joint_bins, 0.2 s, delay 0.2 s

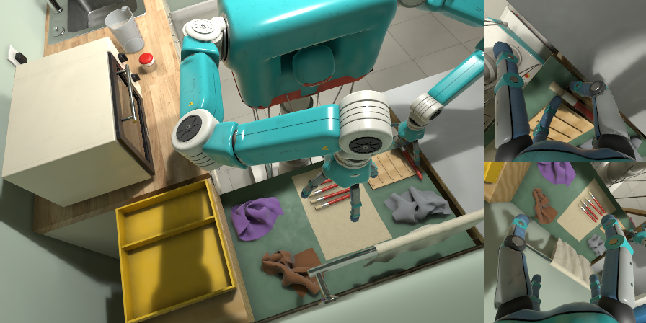R joints 91 32 -51 81 91 -113 -22, 476 -88 1208, 0 0 -100, 0 100 0, 126, tips 0 -73 123, 72 0 123, 0 72 123, -72 0 123. L joints 35 68 -87 121 43 -59 -14, 247 327 775, 1 0 -100, -2 100 0, 22, tips 0 18 123, 90 0 114, 0 -18 123, -94 0 111. Torso joints 539. Base. Camera 670 -264 1773, -48 0 -88, 25 96 -14

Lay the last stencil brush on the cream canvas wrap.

128 128 128 128 128 128 128 255 128 128 128 128 128 128 128 128 128 128 128 128 128 127 128 127 128 128 128 45 128 128 128 128 128 128 128 128 128 128 128 128 128 128 128 128
